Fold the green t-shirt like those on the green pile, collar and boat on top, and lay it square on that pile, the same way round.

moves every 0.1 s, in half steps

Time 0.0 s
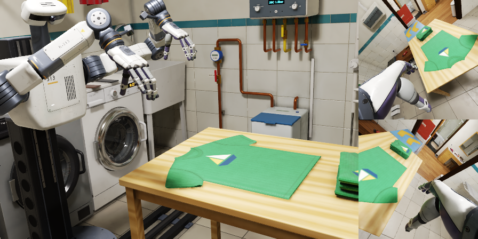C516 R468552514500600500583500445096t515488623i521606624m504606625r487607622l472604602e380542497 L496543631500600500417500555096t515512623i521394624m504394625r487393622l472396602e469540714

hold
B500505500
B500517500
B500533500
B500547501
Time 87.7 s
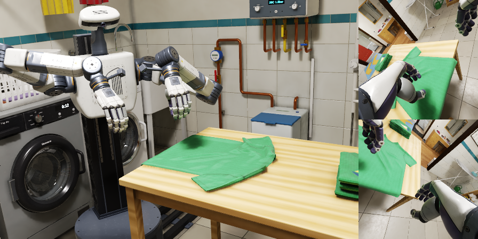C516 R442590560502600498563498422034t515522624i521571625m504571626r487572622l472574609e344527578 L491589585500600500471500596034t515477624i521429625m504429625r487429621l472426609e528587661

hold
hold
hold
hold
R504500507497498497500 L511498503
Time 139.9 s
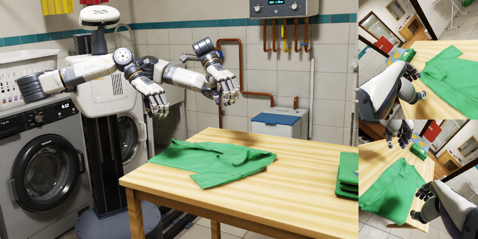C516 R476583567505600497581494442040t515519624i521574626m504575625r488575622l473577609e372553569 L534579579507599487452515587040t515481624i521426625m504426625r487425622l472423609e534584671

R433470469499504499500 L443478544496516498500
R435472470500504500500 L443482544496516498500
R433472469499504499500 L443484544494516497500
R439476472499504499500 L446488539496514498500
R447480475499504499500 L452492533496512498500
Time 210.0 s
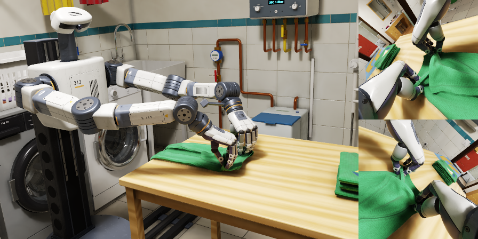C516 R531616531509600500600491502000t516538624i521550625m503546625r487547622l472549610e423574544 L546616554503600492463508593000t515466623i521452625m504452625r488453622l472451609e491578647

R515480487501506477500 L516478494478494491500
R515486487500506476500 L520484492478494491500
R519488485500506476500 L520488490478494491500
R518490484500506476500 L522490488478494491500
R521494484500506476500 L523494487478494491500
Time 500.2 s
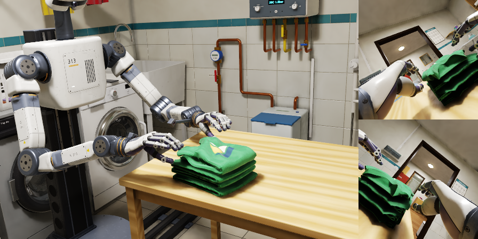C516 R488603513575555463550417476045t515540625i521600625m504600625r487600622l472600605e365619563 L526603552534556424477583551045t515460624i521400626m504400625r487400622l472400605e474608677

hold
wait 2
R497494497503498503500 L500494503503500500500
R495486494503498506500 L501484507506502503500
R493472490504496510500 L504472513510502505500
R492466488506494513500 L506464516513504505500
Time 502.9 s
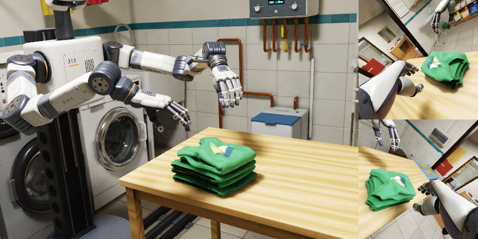C516 R488576497526597501597474503045t515540624i521600625m504600625r487600622l472600605e382564521 L533576560505597475481526595045t515460624i521400626m504400625r487400622l472400605e502561669

L500500500500500500500
R500500500
hold
Rt504500500i500502499m500501500
Rt526512496i502515494m500509500r500503499
Rt543527484i503527487m500525496r499514496l498505497
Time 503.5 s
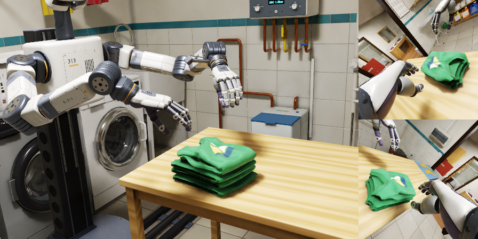C516 R488576497526597501597474503047t524542624i521605624m504602625r487601622l472600605e382565521 L533576560505597475481526595045t515460624i521400626m504400625r487400622l472400605e502561669

Rt542541469i505534478m500540487r498524491l494512492
Rt520547459i504528478m500537482r496532484l491517487
Rt499539464r497524485l491515486
Rt490522480m500510491r498513490
Rm501507493r499509492
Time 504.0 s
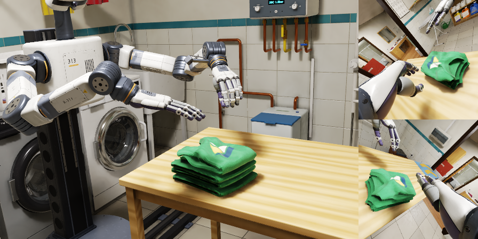C516 R488576497526597501597474503029t559602575i527643598m504650606r483639603l461620588e382565521 L533576560505597475481526595045t515460624i521400626m504400625r487400622l472400605e502561669

Rt495503499i500500499r499506494l499503496
R504502504500502500500i500500499r499504496 L500498503
R509506510499506499500 L498498507500498500500
R519512518497510497500r500501499 L499496514500496500500
R529516525497516497500t501500500 L498496521500494500500
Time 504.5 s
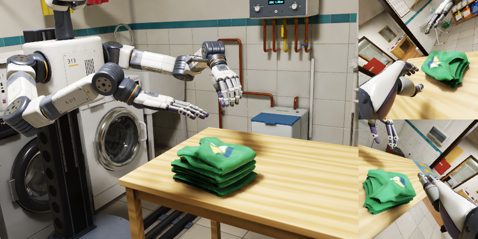C516 R491578499527596499596473498029t556604574i527643597m505653602r482645598l460622585e382566521 L533575562506597475479526594045t515460624i521400626m504400625r487400622l472400605e503561670

R538520536497520494500 L497492527500494500500
R543524542496526493500t499500500 L496492534501492501500
R545526546496528493500t497501500 L494492541501492501500
R543528544496528493500t496501500 L491492543500492500500
R543528542498528491500t499500500 L488492543500492500500e505494550
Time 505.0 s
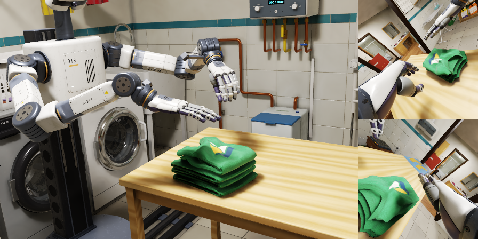C516 R501583508531595491593468479029t554604574i527643597m505653602r482645597l460622585e386572525 L532574570507597475474526593045t515460624i521400626m504400625r487400622l472400605e504562679

R541528539498528491500 L488492543500490500500e504494548
R538526536496530493500 L487492545500490500500
R534528534496530493500 L485492546500492500500
R531528531496530493500 L484494547500492500500
R527526527496528493500 L484496547501490501500
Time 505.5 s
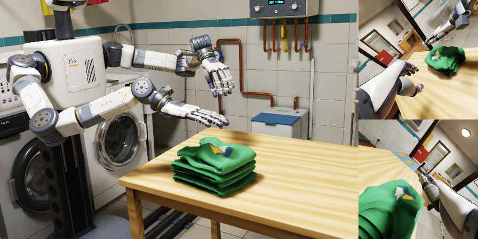C516 R511591517533592479581461456030t555604574i527643597m505653602r482645597l460622585e394579533 L528572582510597476466526590045t515460624i521400626m504400625r487400622l472400605e504561691

R523526522496528493500 L479496549501490501500
R520526519496528493500e528518534 L479494549500492500500
R515528516496530493500e527516532 L478496550500492500500
R511524512495528491500 L479498551500492500500
R507526507496524493500 L478500553500490500500
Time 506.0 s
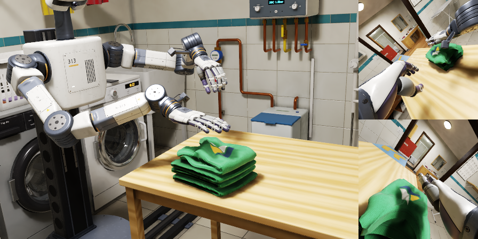C516 R515597520533589468565454439030t555604574i527643597m505653602r482645597l460622585e401584541 L523571595511596476459526587045t515460624i521400626m504400625r487400622l472400605e502561703

R503526503497516497500 L473500557501486501500
R501528501 L469500561501484501500
R500526500 L467498562500484500500
R500526500500500500500 L465500562500484500500
R500524500 L465500559500484500500
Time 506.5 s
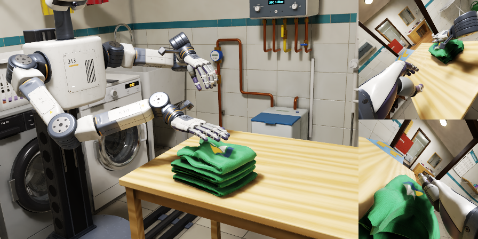C516 R515603521532588466562453437030t555604574i527643597m505653602r482645597l460622585e402587545 L516571609514596478448526581045t515460624i521400626m504400625r487400622l472400605e498559718

R499524499 L463502561501484501500
R499522499 L462500559501486501500
R500520500 L465500554501488501500
R501516501 L471500545500488500500
R500512500 L477500534500490500500
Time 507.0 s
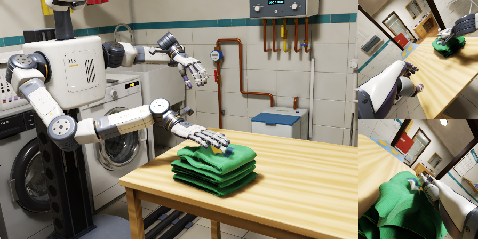C516 R515608521532588466562453437030t555604574i527643597m505653602r482645597l460622585e402589546 L507571624517596480438526574045t515460624i521400626m504400625r487400622l472400605e492555731

R500510500 L485500525
L491500514501498501500
hold
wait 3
R500500500
R500504500
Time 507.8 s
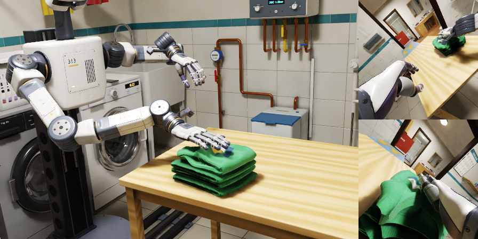C516 R515609521532588466562453437030t555604574i527643597m505653602r482645597l460622585e401589546 L505571627517597481436526573045t515460624i521400626m504400625r487400622l472400605e491553734

R500510500
R500514500
R500512500
R500510500
R500510500
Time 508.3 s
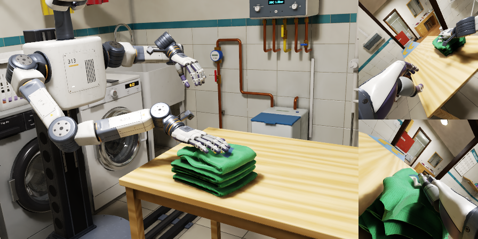C516 R515612521532588466562453437030t555604574i527643597m505653602r482645597l460622585e401590547 L505571626517597481436526573045t515460624i521400626m504400625r487400622l472400605e491553734

R500512500
R500512500
R500514500
R500512500
R500512500501500499500
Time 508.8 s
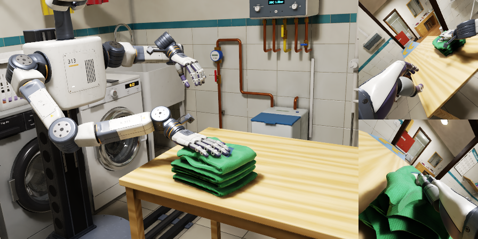C516 R515615521532588466561453436030t555604574i527643597m505653602r482645597l460622585e401591548 L505571626517597481436526573045t515460624i521400626m504400625r487400622l472400605e491553734

R500512500
R500514500
R500512500
R500512500
R500512500
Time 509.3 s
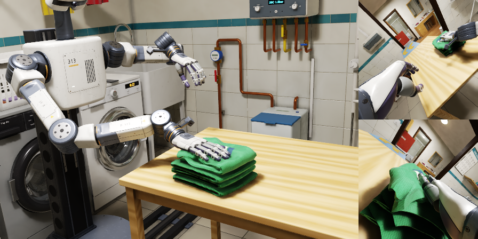C516 R515618521533588466561453436030t555604574i527643597m505653602r482645597l460623585e401592548 L505571626517597481436526573045t515460624i521400626m504400625r487400622l472400605e491553734

R500512500
R500514500
R500514500
R500516500500500500500
Rr500499501l500500501
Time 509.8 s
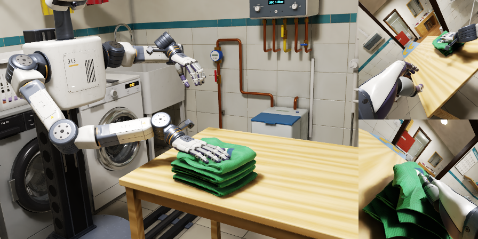C516 R515620521533588466561453436030t555604574i527643597m505654602r482645597l460623585e400593549 L505571627517597481436526573045t515460624i521400626m504400625r487400622l472400605e491553734

hold
R501502499t501500501
hold
hold
hold
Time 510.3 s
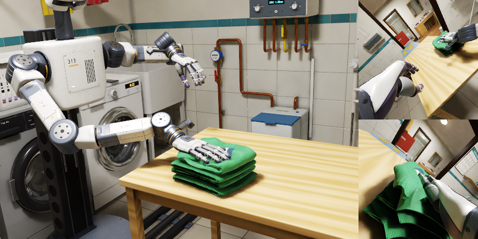C516 R515619521533588466561453436029t556604574i527643597m505654602r482645597l460623585e401593549 L505571627517597481436526573045t515460624i521400626m504400625r487400622l472400605e491553734

hold
hold
hold
Rl501499501
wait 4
R497504500l500499500
R496504498501498501500r501499501
R496506498
R494506497500496500500
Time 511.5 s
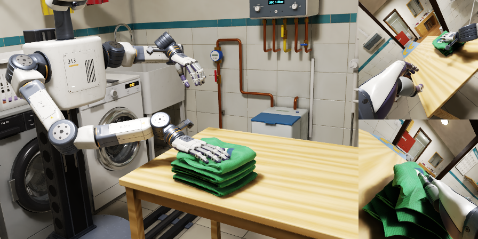C516 R515620521533588467562453437030t556604574i527643597m505654602r483645598l461622585e400593549 L505571627517597481436526573045t515460624i521400626m504400625r487400622l472400605e491553734

R493504498500496500500l500499501
R492504500500494500500
R492504500l499499502
R493506498500496500500r500499501
R496504498t499500501l499500501
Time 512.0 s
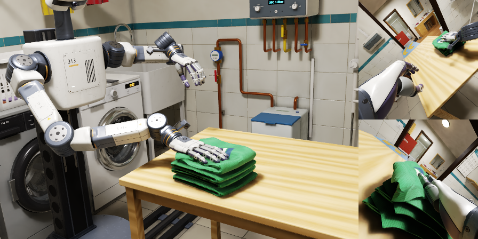C516 R513620521535588468564452440030t556604574i527643597m505654602r483644598l460622586e397594547 L505571627517597481436526573045t515460624i521400626m504400625r487400622l472400605e491553734

R496504498501498501500r499500501
R497504500501498501500
Rt501499501l501500500
Rr500500499
hold
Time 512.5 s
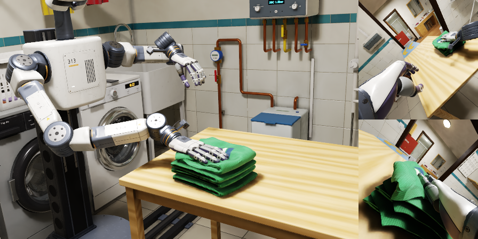C516 R513620521535588468565453440030t556603575i527643597m505654602r482645598l460623585e397594547 L505571627517597481436526573045t515460624i521400626m504400625r487400622l472400605e491553734

Rt501500500r500501498
Rr499501498
Rt501500500r499501498
Rt501499500
R499504499t501500500r499501497
R499502499r500501497l500500499
R499498499t499501500r500501496
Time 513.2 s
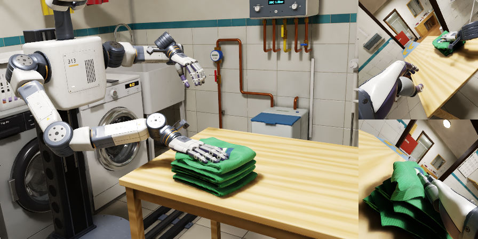C516 R513619521535588468565453440030t557603574i527643597m505654602r482644598l460623585e397594547 L505571627517597481436526573045t515460624i521400626m504400625r487400622l472400605e491553734

R499494499r499503494
R499488499r499503493
R499484499r500501498l500500501
R500480500t498500500r501498503
R500480500r501496506
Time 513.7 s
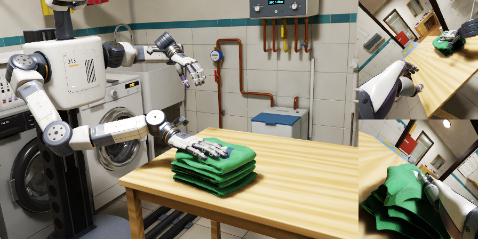C516 R513616521535588468565453440030t556604574i527643597m505654602r482646595l460623585e397593546 L505571626517597481436526573045t515460624i521400626m504400625r487400622l472400605e491553734

R501478499t499500500r500498504
R501480499r500499503
R500480500r500501500
R500480500
R500478500
